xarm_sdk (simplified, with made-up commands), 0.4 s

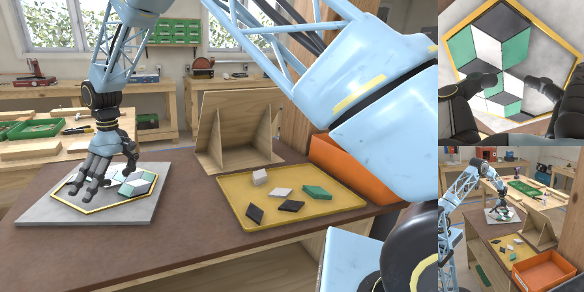R 790 -232 925, 0 1 -100, 6 100 1, 46, tips 0 -36 158, 30 120 161, 0 33 160, -30 124 158. Base. Camera 197 210 1329, 41 -82 -39, -89 -45 1
arm.set_servo_cartesian([790.5, -231.6, 925.3, 179.5, 0.1, 176.4])
arm.set_gripper_position(254)
arm.move_thumb(0.0, -35.6, 158.0)
arm.move_index(30.3, 120.5, 160.8)
arm.move_middle(0.0, 33.2, 160.3)
arm.move_ring(-30.3, 123.5, 158.1)
base.move(0.0, 0.0, 0.0)

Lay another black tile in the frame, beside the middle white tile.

arm.set_servo_cartesian([684.5, -253.3, 927.8, 179.5, 0.2, 170.6])
arm.set_gripper_position(257)
arm.move_thumb(0.0, -36.2, 158.2)
arm.move_index(30.3, 123.3, 157.9)
arm.move_middle(0.0, 33.0, 160.2)
arm.move_ring(-30.3, 124.2, 157.8)
